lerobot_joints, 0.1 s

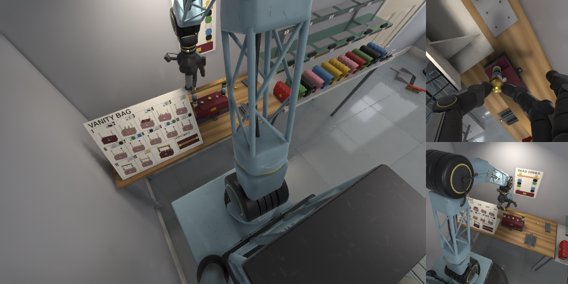R joints 4 15 -3 116 1 49 30, 600 -61 229, 0 1 -100, 79 -61 0, 16, tips 0 -21 175, 30 95 176, 0 18 177, -30 99 175. Torso joints 463. Camera -1 170 798, 44 -25 -86, -49 -87 0
{"j1.pos": 4.1, "j2.pos": 14.6, "j3.pos": -2.9, "j4.pos": 116.3, "j5.pos": 1.4, "j6.pos": 49.1, "j7.pos": 30.0, "grip.pos": 11, "thumb_x.pos": 0.0, "thumb_y.pos": -21.4, "thumb_z.pos": 175.4, "index_x.pos": 30.3, "index_y.pos": 95.0, "index_z.pos": 175.8, "middle_x.pos": 0.0, "middle_y.pos": 18.4, "middle_z.pos": 177.3, "ring_x.pos": -30.3, "ring_y.pos": 98.6, "ring_z.pos": 174.8, "t1.pos": 463.2}

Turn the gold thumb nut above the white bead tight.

{"j1.pos": 5.1, "j2.pos": 14.6, "j3.pos": -1.7, "j4.pos": 116.2, "j5.pos": 0.9, "j6.pos": 49.3, "j7.pos": 23.0, "grip.pos": 11, "thumb_x.pos": 0.0, "thumb_y.pos": -22.0, "thumb_z.pos": 175.2, "index_x.pos": 30.3, "index_y.pos": 94.5, "index_z.pos": 176.0, "middle_x.pos": 0.0, "middle_y.pos": 19.4, "middle_z.pos": 177.3, "ring_x.pos": -30.3, "ring_y.pos": 100.3, "ring_z.pos": 174.7, "t1.pos": 463.3}
